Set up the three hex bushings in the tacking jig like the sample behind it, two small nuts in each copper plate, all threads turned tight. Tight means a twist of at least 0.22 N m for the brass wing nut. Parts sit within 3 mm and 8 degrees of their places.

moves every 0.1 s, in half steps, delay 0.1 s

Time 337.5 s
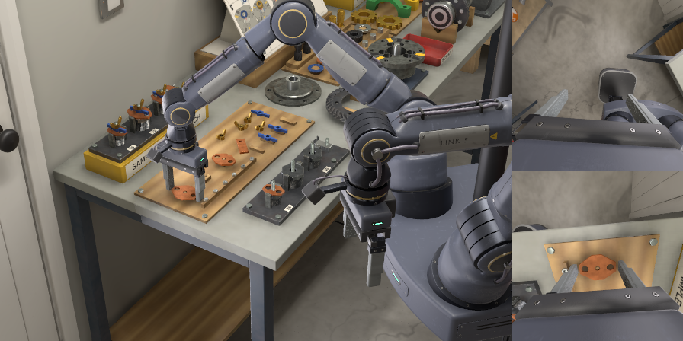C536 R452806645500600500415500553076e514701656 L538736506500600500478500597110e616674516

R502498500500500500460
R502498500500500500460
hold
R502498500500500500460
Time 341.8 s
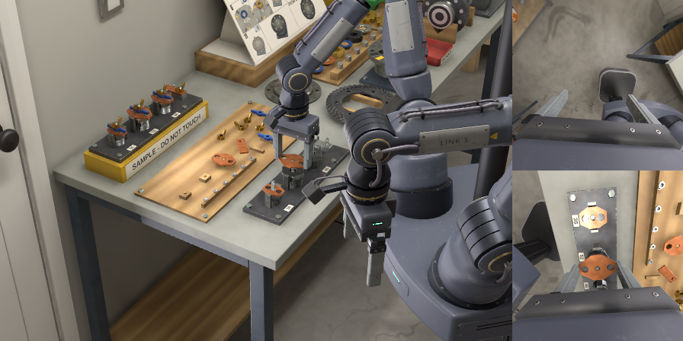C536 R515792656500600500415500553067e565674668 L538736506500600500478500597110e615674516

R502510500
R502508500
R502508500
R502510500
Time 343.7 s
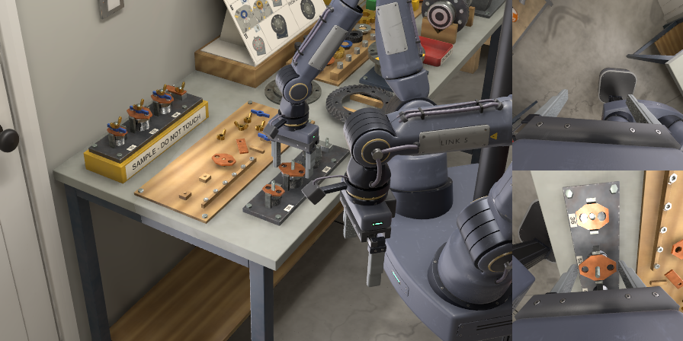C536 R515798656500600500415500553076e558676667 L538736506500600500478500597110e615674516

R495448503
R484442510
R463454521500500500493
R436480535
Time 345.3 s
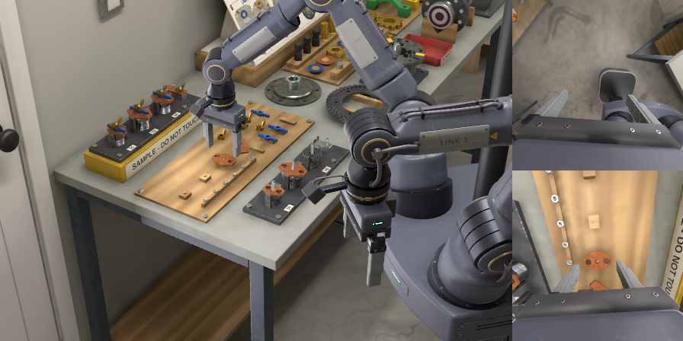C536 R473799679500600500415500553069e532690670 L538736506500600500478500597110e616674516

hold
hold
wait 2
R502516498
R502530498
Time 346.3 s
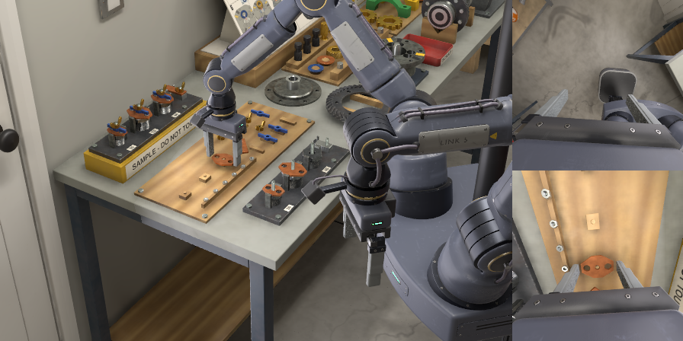C536 R473806679500600500415500553069e529692670 L538736506500600500478500597110e616674516

R502502500
R502500500
hold
R502498500500500500460
R502498500500500500460
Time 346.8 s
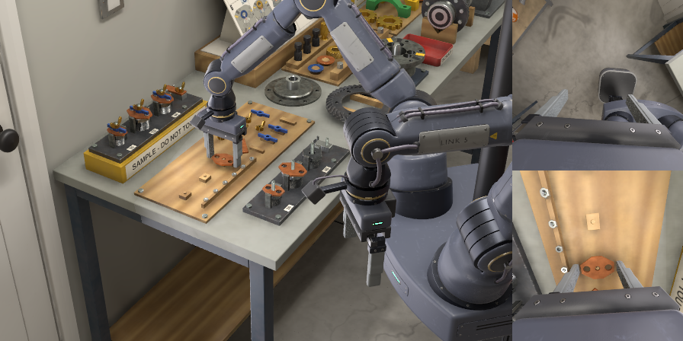C536 R473807678500600500415500553069e528693670 L538736506500600500478500597110e616674516

R502498500500500500460
hold
R500498500500500500460
R500498500500500502490
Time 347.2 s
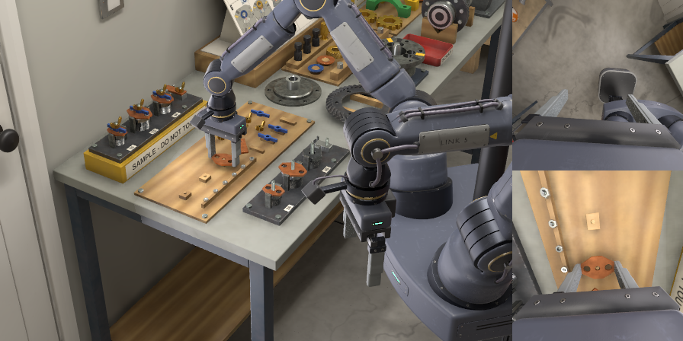C536 R473807679500600500415500553060e528693670 L538736506500600500478500597110e616674516

R502498498500500502490
R502498498500500500490
hold
hold
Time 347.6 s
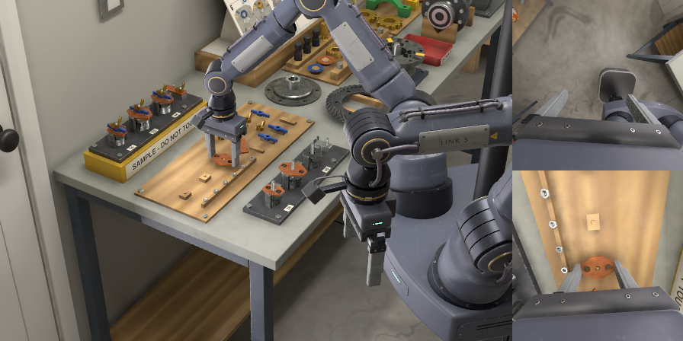C536 R473806678500600500415500553060e528693670 L538736506500600500478500597110e616674516

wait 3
R504478501
R506454501
R520428499
R541416496
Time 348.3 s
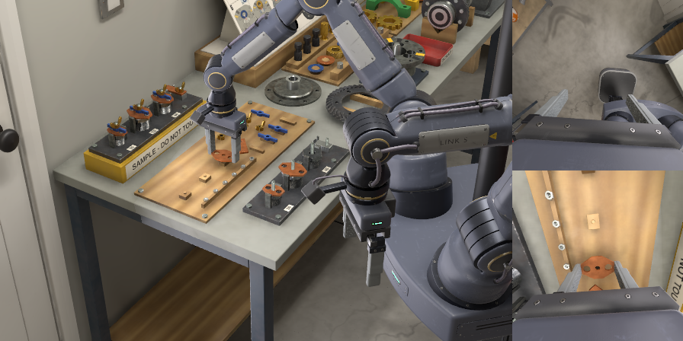C536 R473802679500600500415500553060e531690670 L538736506500600500478500597110e616674516

R569432496
R594462496
R608482494
R614494492
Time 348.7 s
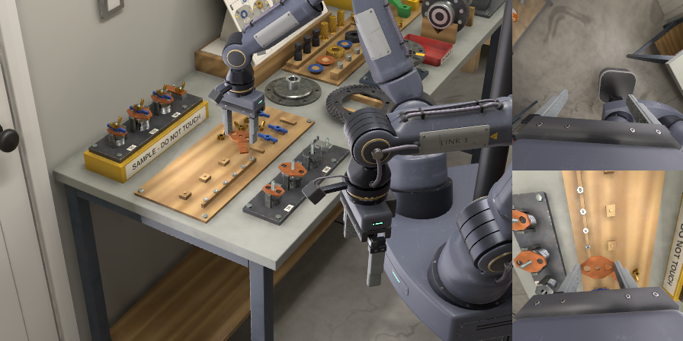C536 R487789678499600500415499553060e547680670 L538736506500600500478500597110e616674516

R616500493
R614502494
R604502495
R594502494
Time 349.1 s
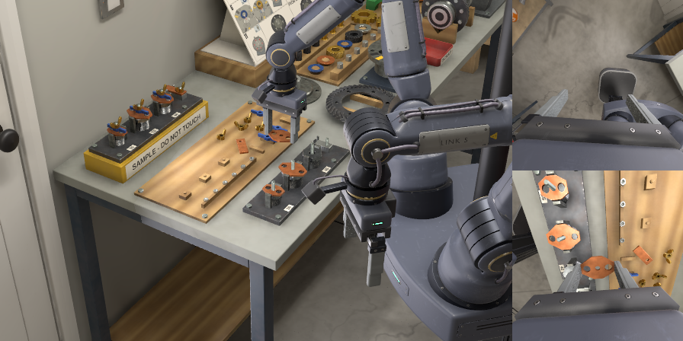C536 R511788676499600500415499553060e567674669 L538736506500600500478500597110e615674516

R567504496
R541506498
R520506499
R508504499
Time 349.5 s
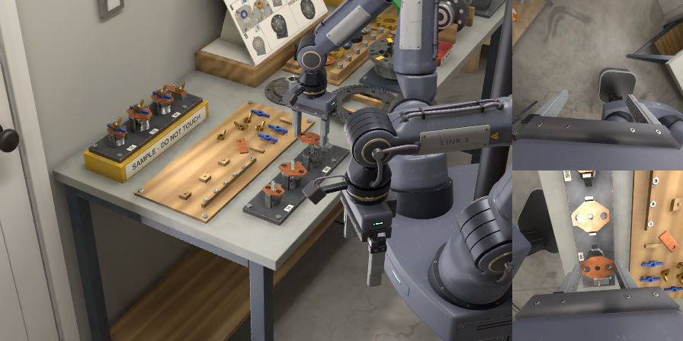C536 R526789675500600500415500553060e579673668 L538736506500600500478500597110e615674516

hold
hold
hold
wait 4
R500502502
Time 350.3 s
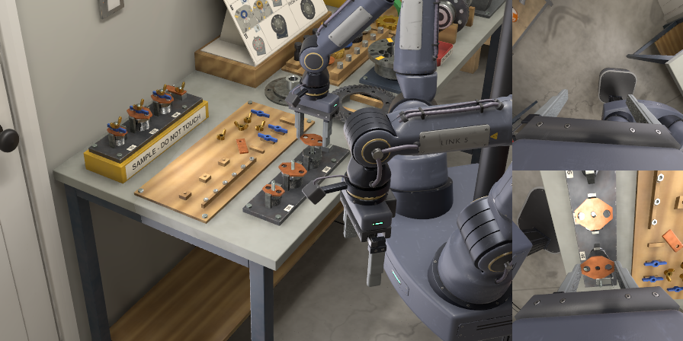C536 R527790675500600500415500553060e579673668 L538736506500600500478500597110e615674516

R500506502
R502510500
R502510500
R502510500
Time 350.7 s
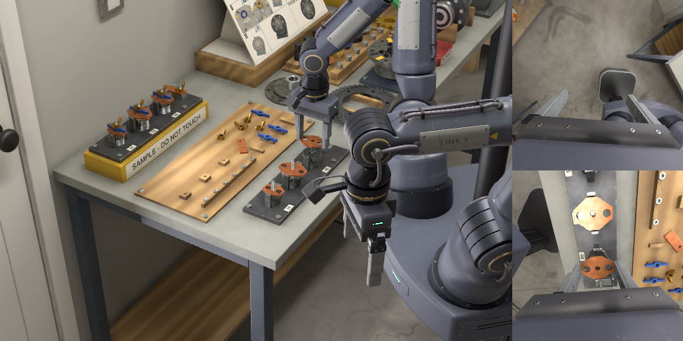C536 R527792675500600500415500553060e577673668 L538736506500600500478500597110e615674516

R502510500
R500508500
R500508500
R502510500
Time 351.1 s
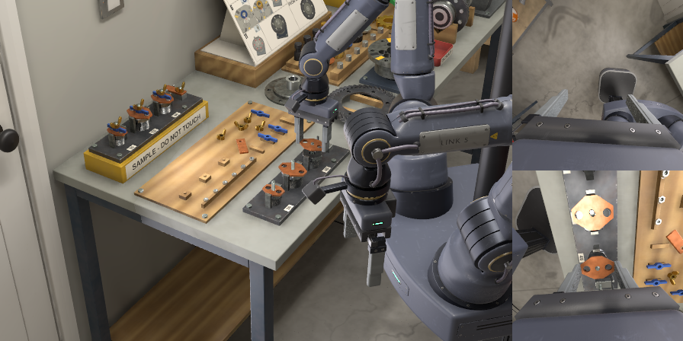C536 R527794675500600500415500553060e575673668 L538736506500600500478500597110e615674516

R502510500
R500510500
R502508500
R502508500
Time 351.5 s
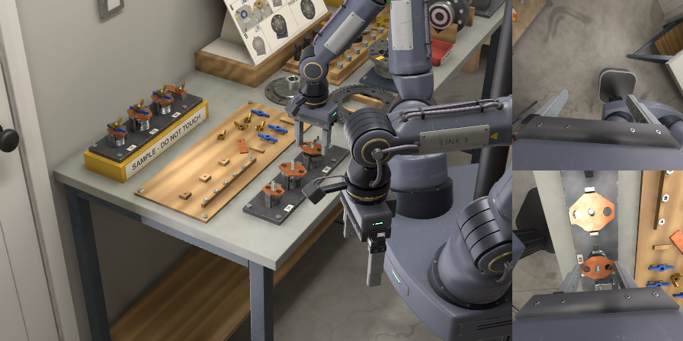C536 R527797675500600500415500553060e572674669 L538736506500600500478500597110e615674516

R502510500
R502510498
R502506500
R502502500
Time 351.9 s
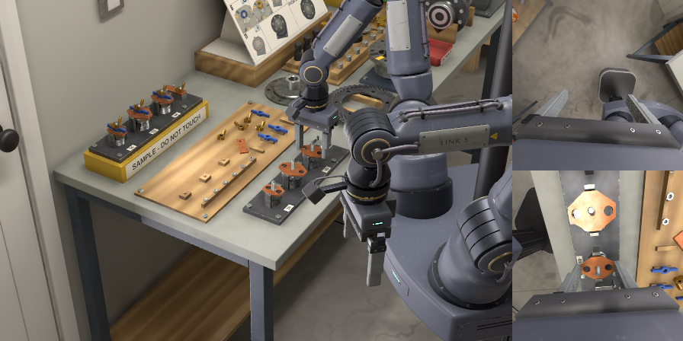C536 R527799675500600500415500553060e569674669 L538736506500600500478500597110e615674516

hold
hold
R500500500500500500510
R500500500500500500509
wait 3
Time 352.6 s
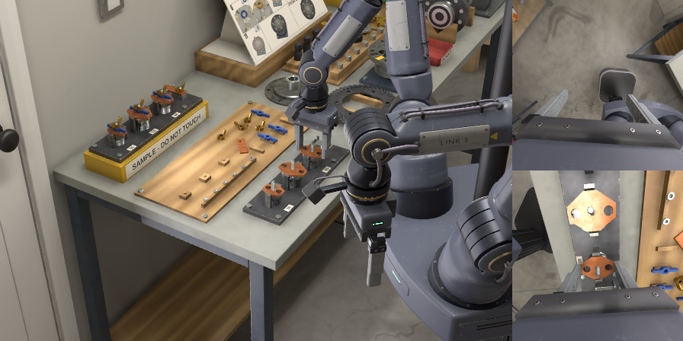C536 R527799675500600500415500553063e568674669 L538736506500600500478500597110e615674516

hold
R502486500
R502464500
R497446495500502500500
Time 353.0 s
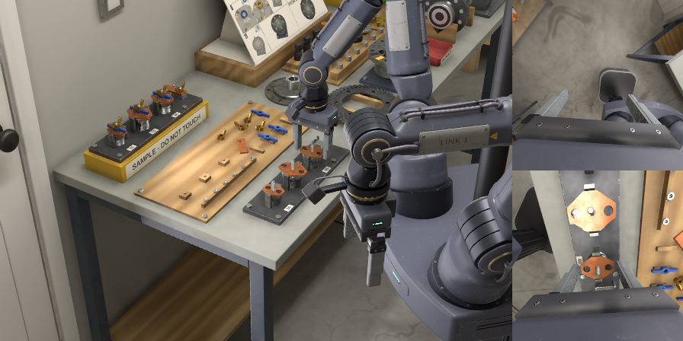C536 R527798675500600500415500553069e570674669 L538736506500600500478500597110e615674516

R489436490500506500500
R469448479500516500460
R443476463500530500460
R420496450500540500460
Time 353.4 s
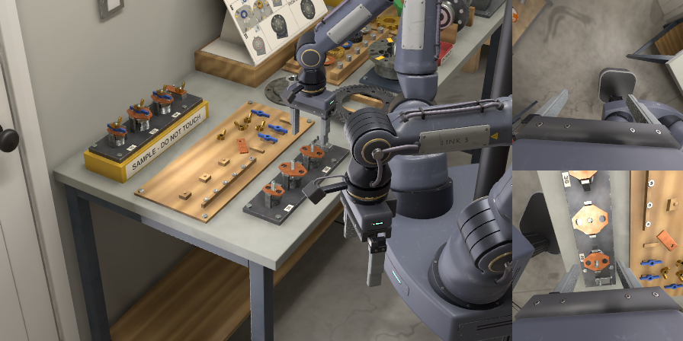C536 R524786673500600500418500558069e579673668 L538736506500600500478500597110e615674516

R409504442500544500500
R402506437498548502461
R400506435498550502500
R402504437500550502500
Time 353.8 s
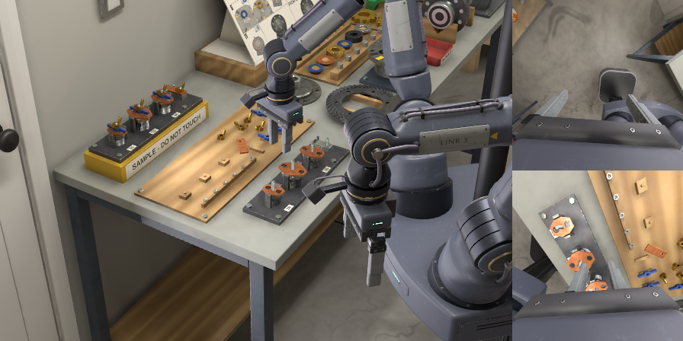C536 R505786661500600500441500581030e562675668 L538736506500600500478500597110e616674516

R404504437500550502500
R404506437500550502500
R404508437500548500500
R411518443500544500500
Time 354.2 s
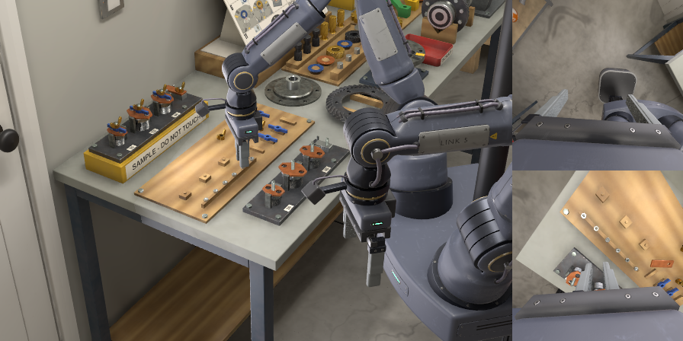C536 R483788647500600500475500597019e542680663 L538736506500600500478500597110e616674516

R432536456500536502500
R454542471500526502500
R478538487
R494524497500504502500
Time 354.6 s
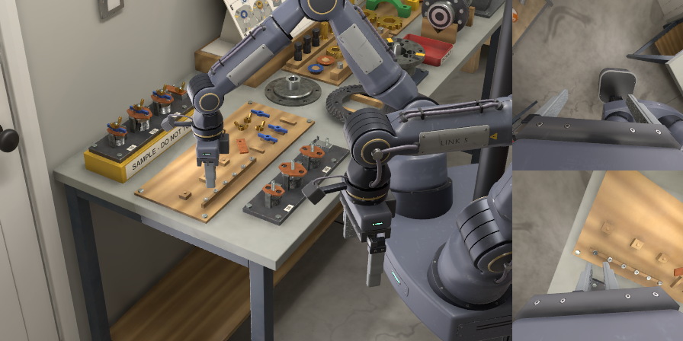C536 R467795637501600500502500600019e527688654 L538736506500600500478500597110e616674516

R502514502
hold
hold
hold
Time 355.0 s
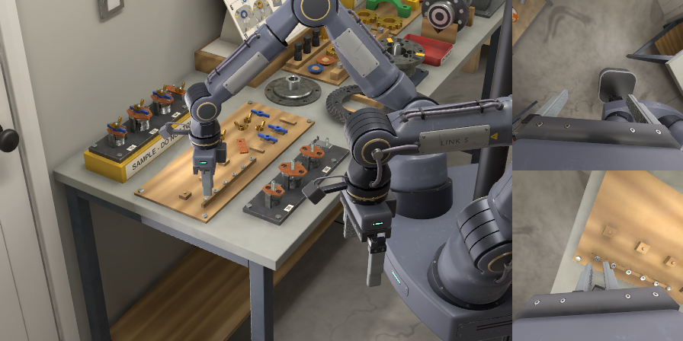C536 R466799637500600500504500600019e524690653 L538736506500600500478500597110e616674516

hold
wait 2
R502512500
R502526500
R502528500
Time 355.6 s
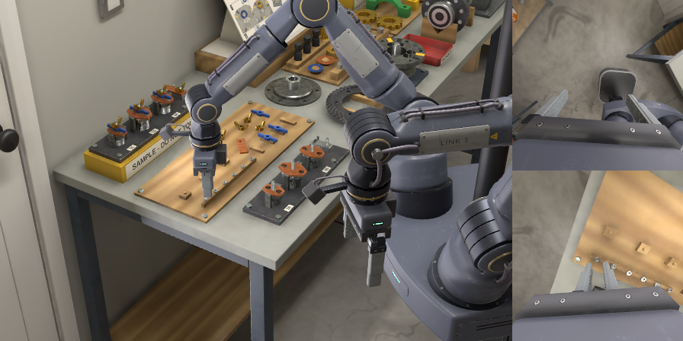C536 R466800637500600500504500600019e524690653 L538736506500600500478500597110e616674516

R502518500
R504510501
R502506500
hold
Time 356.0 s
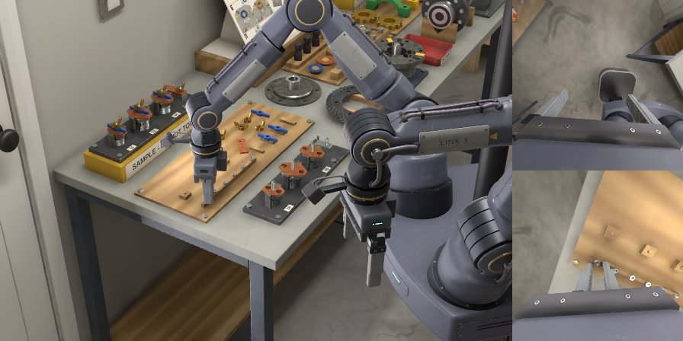C536 R466804637500600500504500600019e522692652 L538736506500600500478500597110e616674516

hold
R502498500500500500481
hold
hold
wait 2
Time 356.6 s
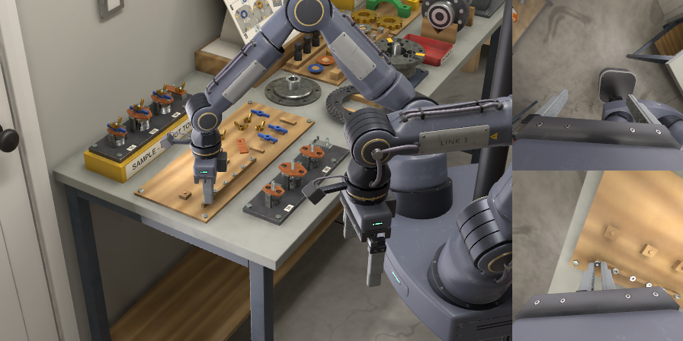C536 R466805636500600500504500600011e521693652 L538736506500600500478500597110e616674516

hold
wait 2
R502478500
R506454501
R518432501
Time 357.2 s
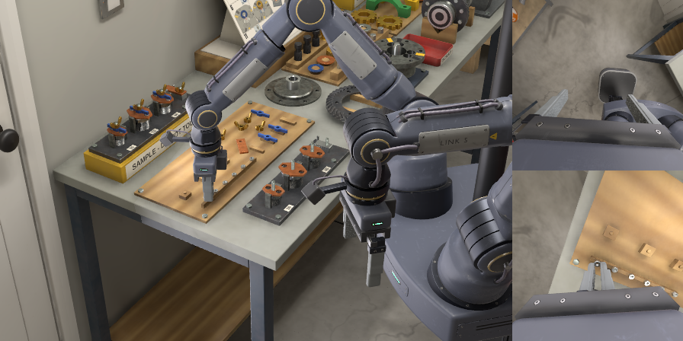C536 R466802637500600500504500600010e522692652 L538736506500600500478500597110e616674516

R538426500
R567440498
R593462497
R607484498
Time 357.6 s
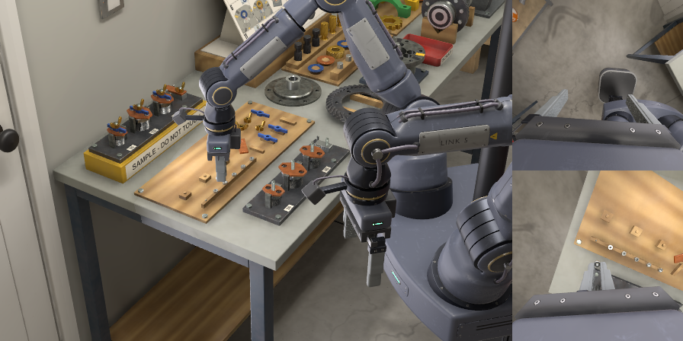C536 R477788636500600500504500600010e534683655 L538736506500600500478500597110e616674516

R609498498
R602502497
R589504499
R561506499
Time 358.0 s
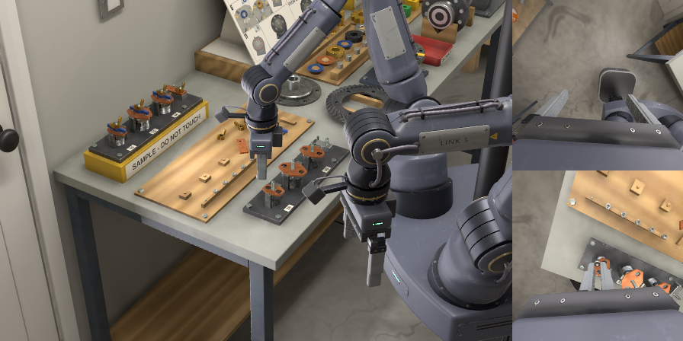C536 R499788635500600500504500600010e550676659 L538736506500600500478500597110e616674516

R538508500
R518506501
R508504501
hold
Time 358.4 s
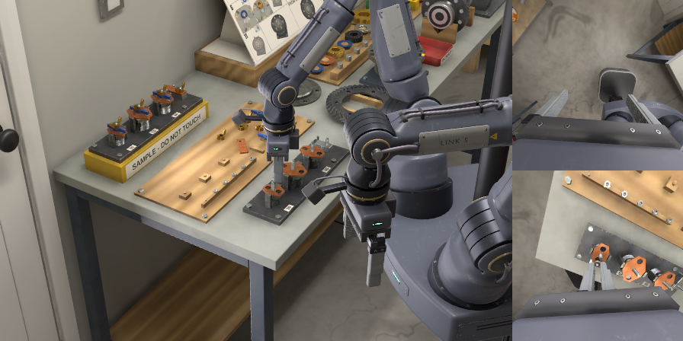C536 R506789635500600500504500600010e555675661 L538736506500600500478500597110e615674516

hold
R502500500
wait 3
R510502501498500498500
R516508500499500492500
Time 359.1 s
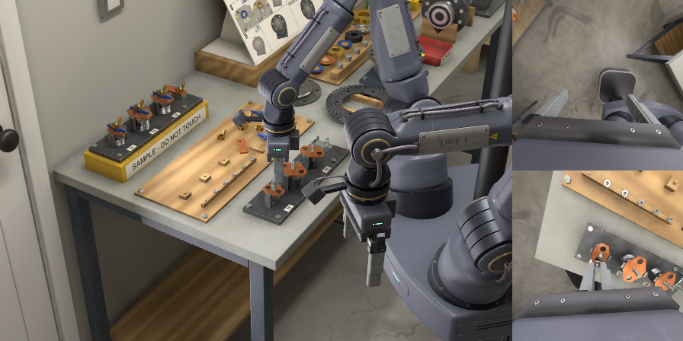C536 R506790635500600500504500600010e554675661 L538736506500600500478500597110e615674516

R514516500498500484500
R508524499500500476500
R504526501498500471500
R500522500498500475500
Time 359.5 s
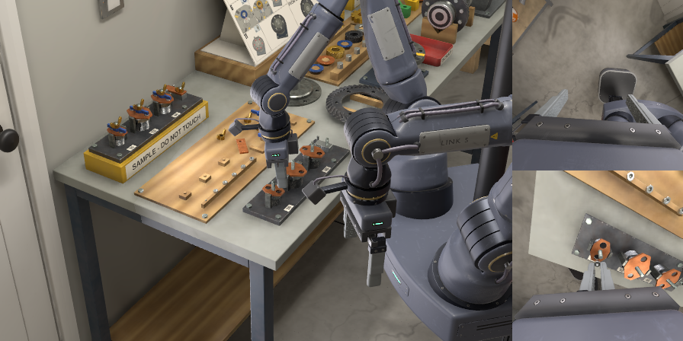C536 R509794635515599499504500600010e548677659 L538736506500600500478500597110e616674516

R500514500500500486500
R502508500
R500504502500500502500
R498502502499500506500
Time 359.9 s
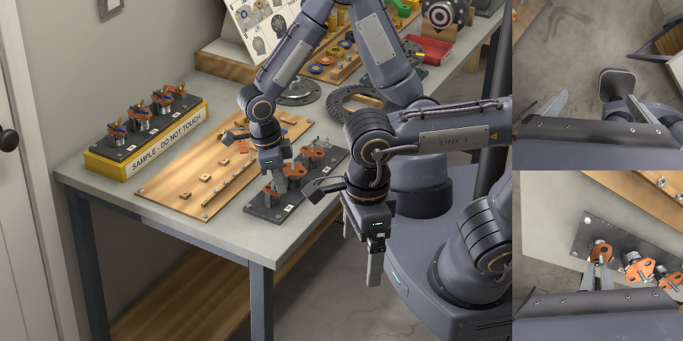C536 R509797635524597499504500600010e540680657 L538736506500600500478500597110e616674516

R496500501500500512500
R498500500502500516500
R500500500501500520500
R502502500501500522500
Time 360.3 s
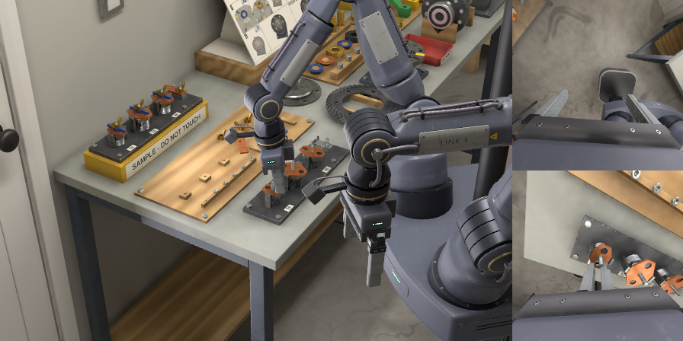C536 R508797635516599499504500600010e543679658 L538736506500600500478500597110e616674516

R504502501501500522500
R506502501501500518500
hold
hold
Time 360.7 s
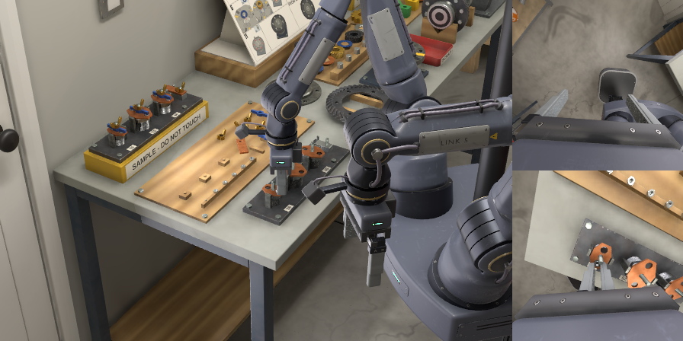C536 R508798635500600500504500600010e548676658 L538736506500600500478500597110e615674516

hold
hold
R502500500500500500510
R502500500500500500505
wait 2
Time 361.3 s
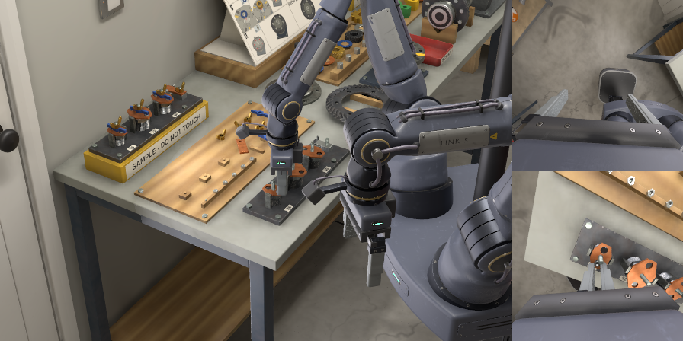C536 R508798635500600500504500600010e548676658 L538736506500600500478500597110e615674516

R502496500
R502478500
R500460500
R493446503
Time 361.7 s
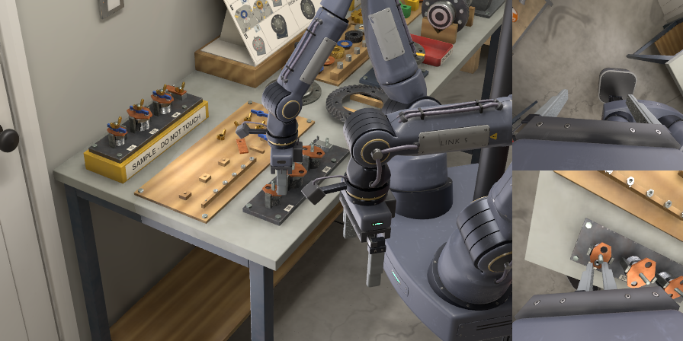C536 R508796635500600500504500600015e550676659 L538736506500600500478500597110e615674516

R481444507500500500504
R454464511
R429488518
R408504523
